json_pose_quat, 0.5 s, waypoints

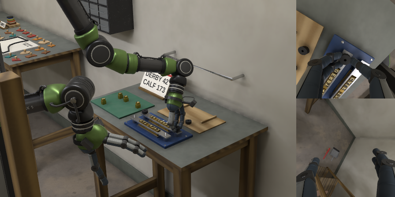R 361 -230 229, 67 -2 -74, 74 -2 67, 126, tips 0 -75 146, 12 74 147, -12 74 147. L 486 341 46, 1 2 -100, -37 -93 -2, 15, tips 0 18 144, 12 -16 146, -12 -13 144. Base. Camera 548 -1251 888, -10 91 -41, 100 8 -4
{"right": {"position": [0.361, -0.230, 0.229], "rotation": [0.259, 0.670, 0.649, 0.250], "gripper": 0.126, "thumb": [0.000, -0.075, 0.146], "index": [0.012, 0.074, 0.147], "middle": [-0.012, 0.074, 0.147]}, "left": {"position": [0.486, 0.341, 0.046], "rotation": [0.011, -0.982, 0.190, -0.003], "gripper": 0.015, "thumb": [0.000, 0.018, 0.144], "index": [0.012, -0.016, 0.146], "middle": [-0.012, -0.013, 0.144]}, "base": [0.000, 0.000, 0.000]}

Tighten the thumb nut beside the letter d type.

{"left": {"position": [0.488, 0.340, 0.047], "rotation": [0.001, -0.646, 0.763, -0.005], "gripper": 0.001, "thumb": [0.000, -0.003, 0.134], "index": [0.012, 0.002, 0.139], "middle": [-0.012, -0.002, 0.140]}}
